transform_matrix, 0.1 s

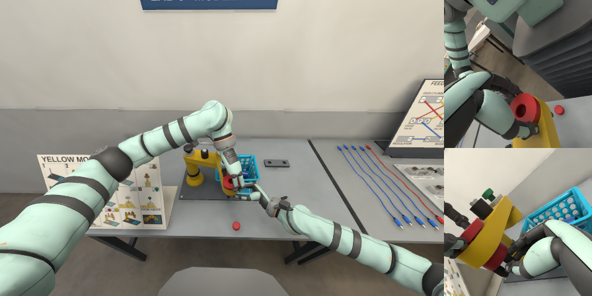R 381 -40 162, -2 100 -5, 99 2 -15, 6, tips 9 27 105, 20 45 105, 5 47 105. L 374 -17 236, 1 0 -100, 82 57 1, 45, tips 14 -11 104, 19 -68 106, 5 -69 105. Base. Head 2 40. Camera 114 1 634, 72 2 -70, 3 -100 0
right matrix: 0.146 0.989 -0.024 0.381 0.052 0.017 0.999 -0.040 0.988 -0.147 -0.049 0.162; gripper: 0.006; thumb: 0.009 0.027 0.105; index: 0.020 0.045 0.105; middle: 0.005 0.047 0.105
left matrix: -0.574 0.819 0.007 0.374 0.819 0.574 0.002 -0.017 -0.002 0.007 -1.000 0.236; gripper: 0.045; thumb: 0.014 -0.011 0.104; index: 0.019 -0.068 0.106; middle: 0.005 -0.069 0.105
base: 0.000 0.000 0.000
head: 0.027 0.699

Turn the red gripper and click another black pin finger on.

right matrix: 0.147 0.989 -0.023 0.381 0.052 0.016 0.998 -0.041 0.988 -0.148 -0.049 0.161; gripper: 0.000; thumb: 0.010 0.029 0.104; index: 0.020 0.044 0.105; middle: 0.005 0.046 0.105
left matrix: -0.573 0.819 0.005 0.374 0.819 0.574 0.000 -0.017 -0.003 0.004 -1.000 0.236; gripper: 0.030; thumb: 0.015 -0.039 0.098; index: 0.018 -0.055 0.104; middle: 0.006 -0.055 0.102
